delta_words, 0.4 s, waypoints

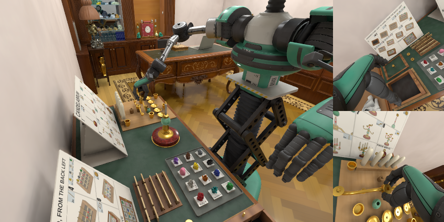R -145 460 868, 0 100 0, -98 0 20, 21, tips 16 29 124, 24 63 125, 5 65 125, -10 40 59, -21 40 53. L 263 264 242, 1 100 -1, 91 0 40, 96, tips 15 12 123, 21 -106 124, 4 -106 125, -13 -107 122, -28 -104 102. Base. Camera 579, 0 53 85, 100 0 0

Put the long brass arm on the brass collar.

R right 84 up 52 near 42 tipaway 0 close 15t502522493i498488496m501488495r500502498l500501499 L right 0 B500500500
